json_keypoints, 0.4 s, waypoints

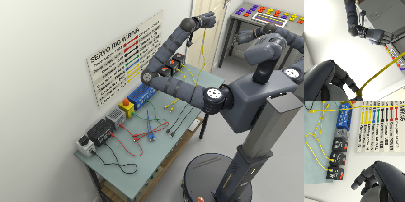R 508 -220 342, 67 -4 -74, 6 100 0, 17, tips 15 25 124, 15 69 125, 6 43 74, -10 40 66, -22 39 60. L 472 70 582, 88 -44 -19, 45 89 0, 0, tips 15 -36 123, 16 -58 124, 7 -45 62, -10 -43 56, -22 -42 51. Base. Camera -531 743 1172, 64 -23 -73, -33 -94 0
{"right": {"points": [427.9, -214.9, 430.9, 507.0, -237.8, 341.7, 509.1, -201.2, 341.7], "thumb": [14.9, 24.5, 124.3], "index": [15.3, 68.9, 125.5], "middle": [6.1, 43.5, 74.4], "ring": [-10.1, 40.0, 65.8], "little": [-21.7, 39.1, 59.5]}, "left": {"points": [366.8, 122.5, 605.3, 476.6, 78.7, 582.1, 467.6, 60.8, 582.0], "thumb": [15.1, -36.4, 123.0], "index": [15.9, -58.0, 124.4], "middle": [6.9, -44.8, 62.5], "ring": [-10.4, -42.7, 55.8], "little": [-21.8, -41.7, 50.6]}, "base": [0.0, 0.0, 0.000]}

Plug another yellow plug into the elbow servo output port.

{"right": {"points": [428.0, -214.7, 430.5, 507.0, -237.6, 341.3, 509.1, -201.3, 341.3], "thumb": [15.0, 24.6, 124.3], "index": [15.4, 68.4, 125.6], "middle": [6.0, 43.6, 74.5], "little": [-21.4, 39.2, 59.5]}, "left": {"points": [424.7, 32.1, 481.2, 538.5, 23.8, 442.7, 535.3, 4.0, 442.9], "thumb": [18.1, -61.4, 112.0], "index": [20.8, -32.4, 112.1], "ring": [-10.6, -43.0, 55.7], "little": [-21.0, -40.8, 51.2]}}
